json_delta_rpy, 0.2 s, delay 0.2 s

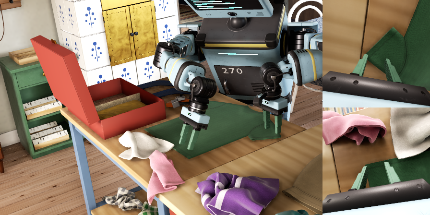R 689 -42 41, 35 -25 -90, -57 -82 1, 45. L 482 213 32, -1 0 -100, -57 -82 0, 45. Base. Camera 2024 590 791, -82 -44 -38, -43 90 -11

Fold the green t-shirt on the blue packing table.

{"right": {"position": {"x": 0.3, "y": 0.9, "z": -8.2}}, "left": {"position": {"x": 0.1, "y": -0.2, "z": -8.0}}}
